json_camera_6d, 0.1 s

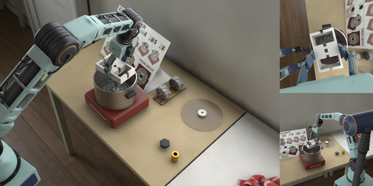R -104 -114 1325, -25 51 82, 64 -54 54, 89. Base. Camera 1160, 0 -69 -73
{"arm": {"position": [-0.104, -0.114, 1.325], "rotation": [-0.722, -0.664, 0.195, 0.645, -0.544, 0.537], "gripper": 0.089}, "base": [0.000, 0.000, 0.000]}

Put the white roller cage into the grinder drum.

{"arm": {"position": [-0.107, -0.119, 1.331], "rotation": [-0.645, -0.722, 0.250, 0.730, -0.485, 0.482], "gripper": 0.080}, "base": [0.000, 0.000, 0.000]}
